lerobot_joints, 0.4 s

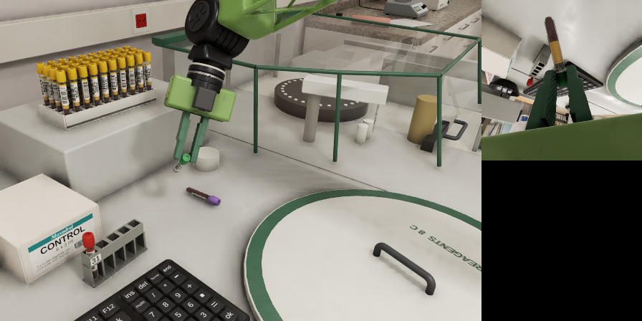R joints 2 50 70 32 70 25, 1016 89 123, -9 50 -86, -67 -67 -32, 16. Torso joints 729. Camera 575 568 479, 49 -73 -47, -82 -58 4
{"j1.pos": 1.8, "j2.pos": 50.1, "j3.pos": 70.5, "j4.pos": 31.8, "j5.pos": 69.7, "j6.pos": 24.8, "grip.pos": 15, "t1.pos": 729.5}

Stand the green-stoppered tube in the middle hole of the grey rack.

{"j1.pos": 0.0, "j2.pos": 51.6, "j3.pos": 69.2, "j4.pos": 43.6, "j5.pos": 74.5, "j6.pos": 35.5, "grip.pos": 0, "t1.pos": 729.5}
